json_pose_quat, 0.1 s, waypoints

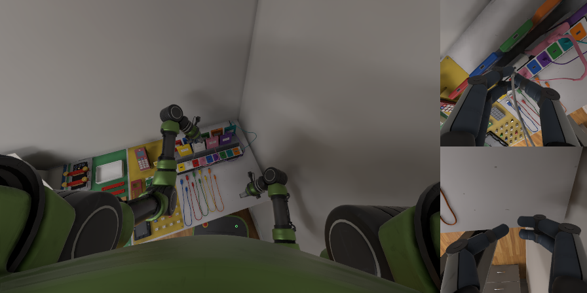R 287 -151 73, 0 0 -100, 36 -93 0, 13, tips 0 -16 130, 12 14 130, -12 15 131. L 534 153 193, 17 -5 -98, -43 -90 -3, 0, tips 0 5 143, 12 -7 146, -12 3 142. Base. Head 3 62. Camera 98 3 953, 47 2 -88, 5 -100 0
{"right": {"position": [0.287, -0.151, 0.073], "rotation": [0.001, -0.984, -0.181, 0.002], "gripper": 0.013, "thumb": [0.000, -0.016, 0.130], "index": [0.012, 0.014, 0.130], "middle": [-0.012, 0.015, 0.131]}, "left": {"position": [0.534, 0.153, 0.193], "rotation": [0.007, 0.972, -0.218, 0.090], "gripper": 0.000, "thumb": [0.000, 0.005, 0.143], "index": [0.012, -0.007, 0.146], "middle": [-0.012, 0.003, 0.142]}, "base": [0.000, 0.000, 0.000], "head": [0.049, 1.080]}

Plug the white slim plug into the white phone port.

{"right": {"position": [0.286, -0.151, 0.073], "rotation": [0.001, -0.984, -0.180, 0.001], "gripper": 0.014, "middle": [-0.012, 0.014, 0.130]}, "left": {"position": [0.533, 0.153, 0.184], "rotation": [0.008, 0.971, -0.222, 0.093], "thumb": [0.000, -0.023, 0.126], "index": [0.012, 0.028, 0.121], "middle": [-0.012, 0.021, 0.129]}, "head": [0.048, 1.079]}
